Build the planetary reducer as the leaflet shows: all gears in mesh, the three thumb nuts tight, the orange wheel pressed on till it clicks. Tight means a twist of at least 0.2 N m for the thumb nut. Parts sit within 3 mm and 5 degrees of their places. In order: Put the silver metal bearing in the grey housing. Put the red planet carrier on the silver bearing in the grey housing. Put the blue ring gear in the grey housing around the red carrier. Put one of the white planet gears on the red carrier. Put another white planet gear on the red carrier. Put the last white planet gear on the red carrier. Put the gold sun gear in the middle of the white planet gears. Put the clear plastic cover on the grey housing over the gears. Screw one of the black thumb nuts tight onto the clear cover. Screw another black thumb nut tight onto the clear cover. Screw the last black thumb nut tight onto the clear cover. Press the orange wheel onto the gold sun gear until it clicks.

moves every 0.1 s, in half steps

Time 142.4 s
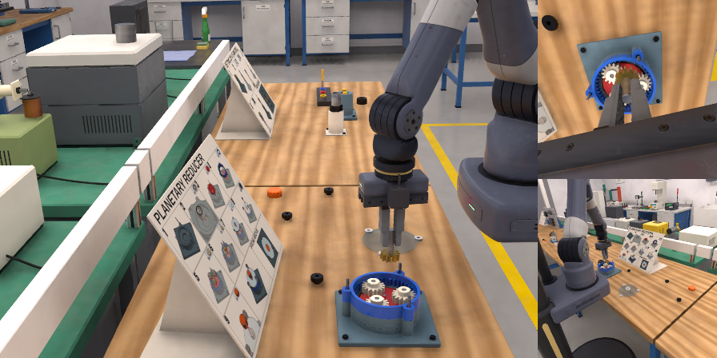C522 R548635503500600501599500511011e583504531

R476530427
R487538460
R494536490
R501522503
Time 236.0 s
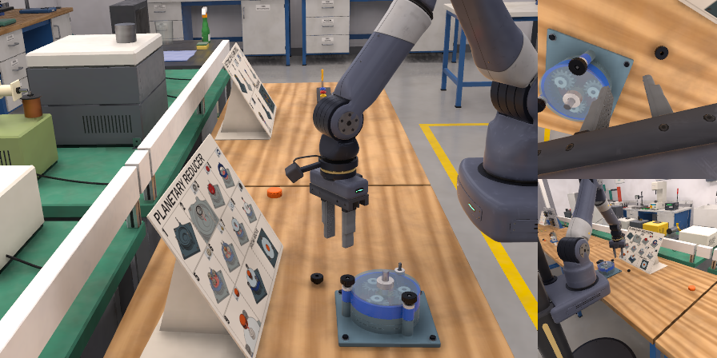C522 R525638517501600499437501578042e570510536

R447542573499430502500
R460564555500432500500
R476572532502440501500
R490564517501454503500
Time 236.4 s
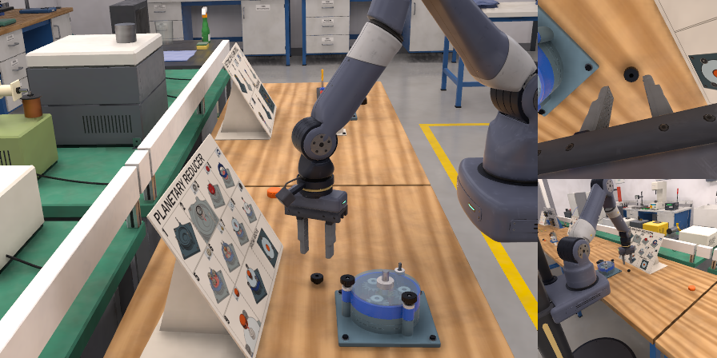C522 R517652527501600499408501540042e558520540

R498544508499470502500
R501520503499484502500
R502504501
hold
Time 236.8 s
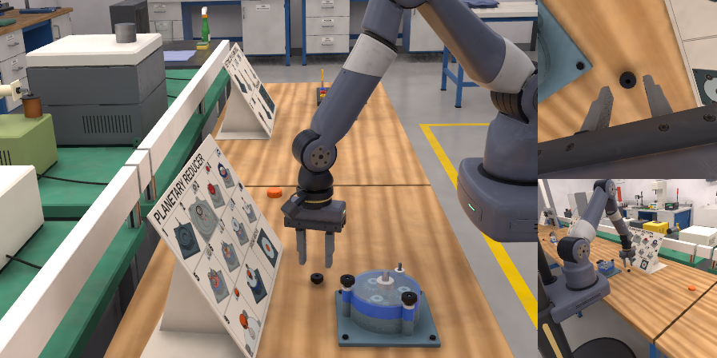C522 R517657528501600499405501530042e554524540

hold
hold
hold
R503498499
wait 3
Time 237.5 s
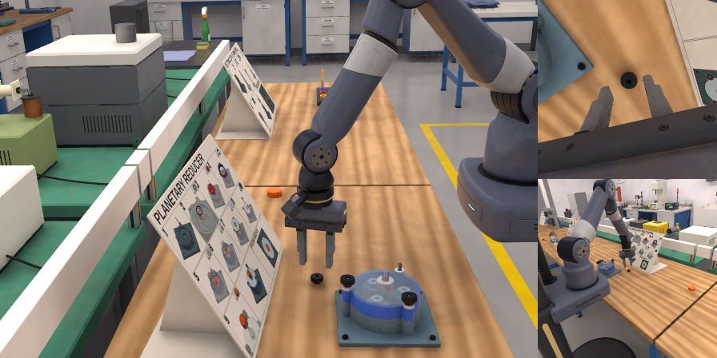C522 R517657528500600499405501530042e555524540

R503522507502500501500
R504544512
R504546509
R501534505
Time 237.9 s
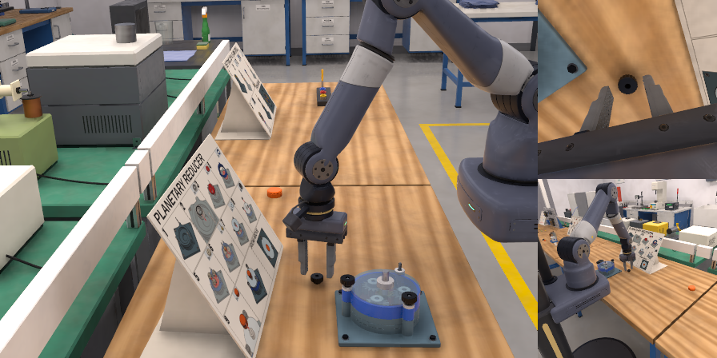C522 R517664529500600500405500530042e551529539

R501516503
R502504501
hold
R502498501500500500472
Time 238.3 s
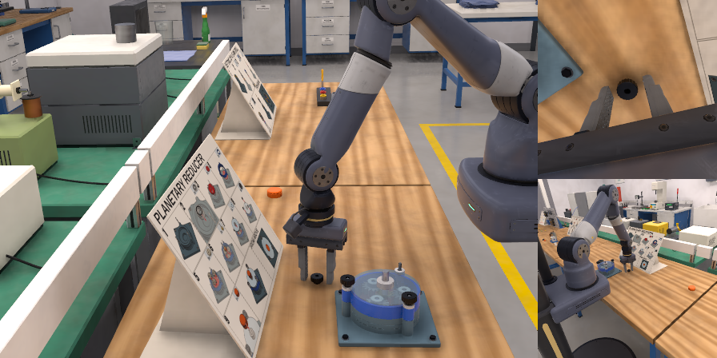C522 R517666529500600500405500530042e550531539

hold
hold
hold
hold
